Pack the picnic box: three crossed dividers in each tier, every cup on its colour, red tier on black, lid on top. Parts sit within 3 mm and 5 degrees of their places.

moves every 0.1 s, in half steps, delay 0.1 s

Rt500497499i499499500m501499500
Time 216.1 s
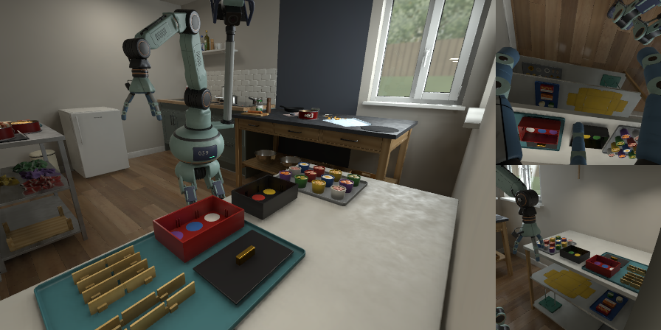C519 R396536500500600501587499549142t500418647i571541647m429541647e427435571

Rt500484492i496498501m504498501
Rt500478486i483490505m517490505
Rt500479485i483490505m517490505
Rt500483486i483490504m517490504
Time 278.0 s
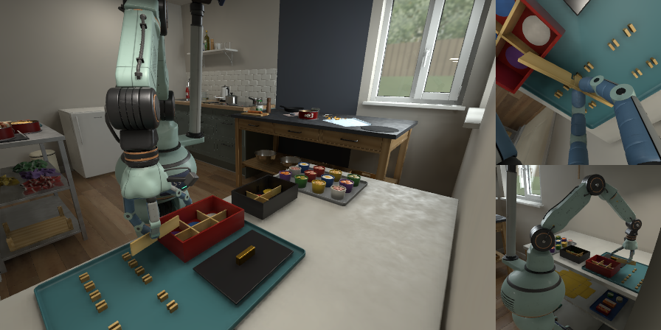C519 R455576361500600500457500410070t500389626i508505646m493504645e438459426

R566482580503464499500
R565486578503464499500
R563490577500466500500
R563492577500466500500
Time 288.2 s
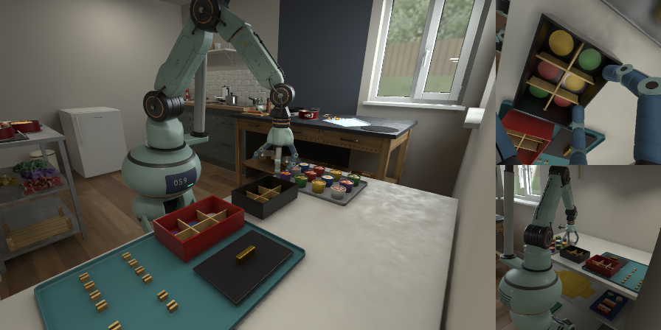C519 R529575455499600501575501434113t500389626i535521647m465520646e472450472

B500532500
B500534500
B500536500
B500536500
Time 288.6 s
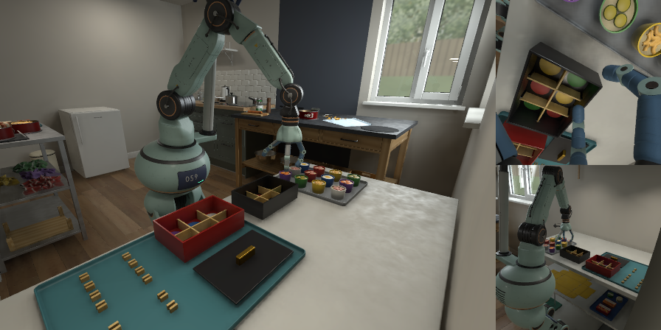C519 R539575466499600500575501434113t500389626i535521647m465520646e481450482

B500536500
B500534500
B500532500
B500529500
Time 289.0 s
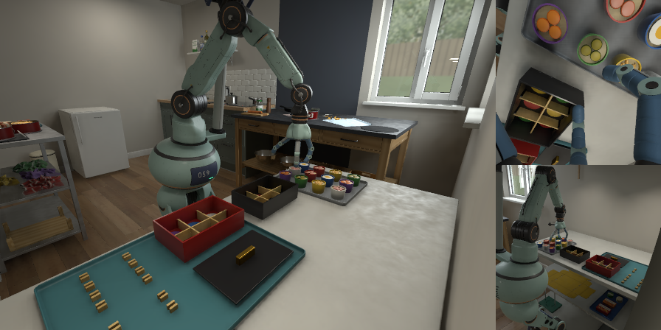C519 R550575478499600500575501434113t500389626i535521647m465520646e492450494

B500525500
B500520500
B500516500
B500511500
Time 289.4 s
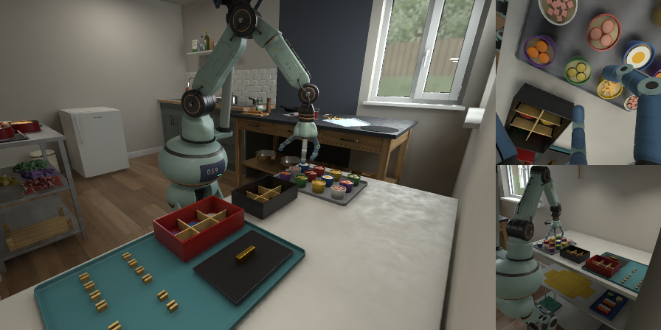C519 R557575486499600500575501434113t500389626i535521647m465520646e500450502

B500506500
hold
hold
hold
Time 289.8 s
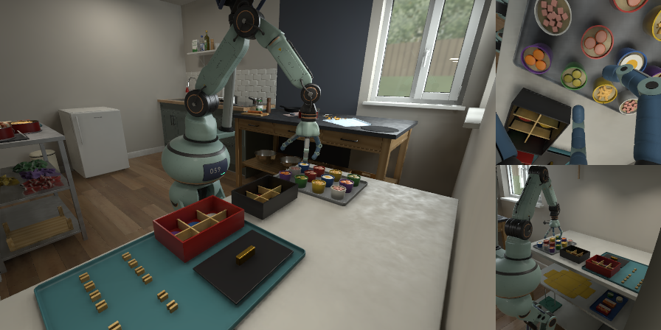C519 R559575488499600500575501434113t500389626i535521647m465520646e502450505

hold
hold
R503506504500506500500
R507512508500516500500
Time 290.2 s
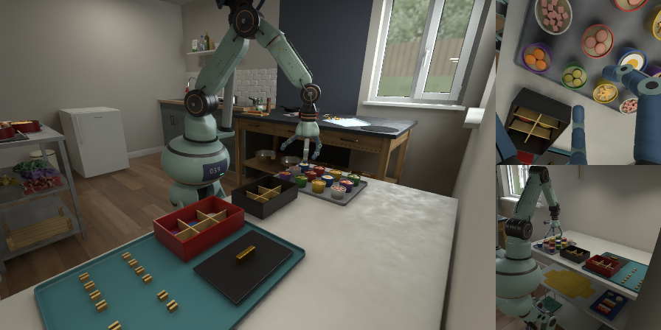C519 R559575488499600500575501434113t500389626i535521647m465520646e502450504

R512514512502524501500
R514512518502528501500
R516512521502532501500
R517510519502536501500
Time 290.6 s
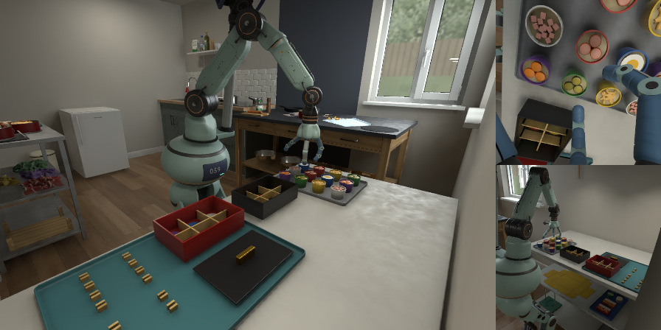C519 R561578491498600501563502422113t500389626i535521647m465520646e504452505

R517510519502538501500
R515512519502536501500
R515514519502536501500
R515514519503536499500
